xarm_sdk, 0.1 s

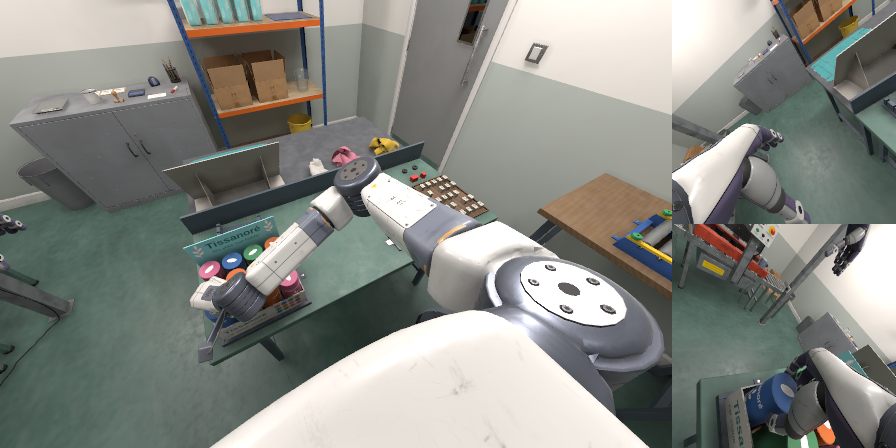R 458 107 147, 17 4 -98, 74 66 16, 35, tips 15 13 125, 16 81 125, 7 45 63, -10 43 56, -22 42 50. L 713 396 349, 0 0 -100, -100 0 0, 96, tips 15 12 123, 21 -106 124, 4 -106 125, -13 -107 122, -28 -104 102. Base. Camera 116 -41 736, 55 -35 -76, -53 -85 0
right.set_servo_cartesian([457.7, 106.7, 147.0, 170.9, 4.7, 131.1])
right.set_gripper_position(310)
right.move_thumb(15.0, 12.8, 124.5)
right.move_index(15.7, 81.0, 125.3)
right.move_middle(6.6, 44.5, 63.0)
right.move_ring(-10.1, 42.6, 55.7)
right.move_little(-21.9, 41.5, 50.5)
left.set_servo_cartesian([712.9, 395.9, 349.5, 180.0, 0.0, -90.0])
left.set_gripper_position(850)
left.move_thumb(15.1, 12.0, 123.1)
left.move_index(21.1, -105.6, 124.2)
left.move_middle(4.0, -106.2, 125.3)
left.move_ring(-12.5, -106.9, 121.5)
left.move_little(-28.1, -104.4, 102.2)
base.move(0.0, 0.0, 0.0)

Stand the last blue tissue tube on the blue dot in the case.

right.set_servo_cartesian([457.5, 107.2, 143.1, 170.8, 4.7, 131.1])
right.set_gripper_position(175)
right.move_thumb(16.0, 22.8, 123.5)
right.move_index(15.7, 72.0, 124.3)
right.move_middle(6.6, 44.6, 63.0)
right.move_ring(-10.6, 42.0, 56.2)
right.move_little(-21.5, 41.5, 50.5)
left.set_servo_cartesian([712.7, 395.9, 349.8, 180.0, 0.0, -90.0])
